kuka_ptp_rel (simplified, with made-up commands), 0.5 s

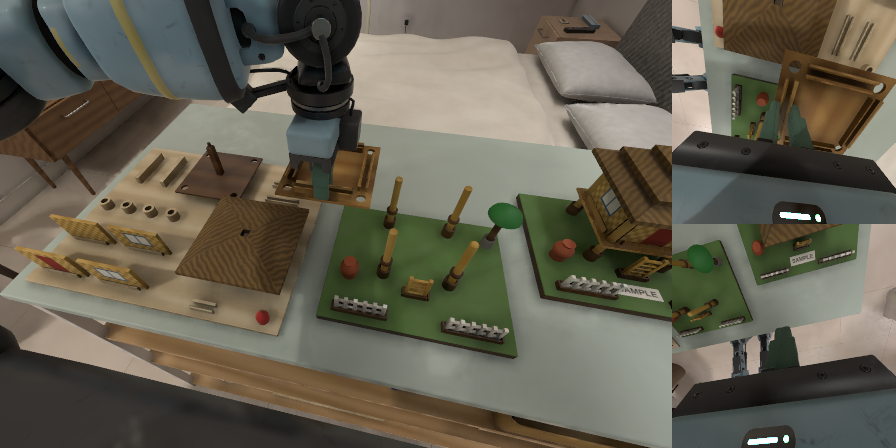R joints 14 130 27 111 128 -83 34, 421 -351 278, 0 -1 -100, -1 -100 1, 0. L joints 130 27 -90 99 -79 94 -17, 491 93 171, 0 1 -100, 100 0 0, 14. Torso joints 384. Base. Head 11 51. Camera 197 15 460, 61 13 -78, 20 -98 0

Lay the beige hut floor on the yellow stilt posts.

R: GRIP(0.1)
L: PTP_REL {A1 -0.54, A2 -16.97, A3 0.92, A4 -8.71, A5 -0.08, A6 -0.81, A7 8.27}
L: GRIP(0.0)
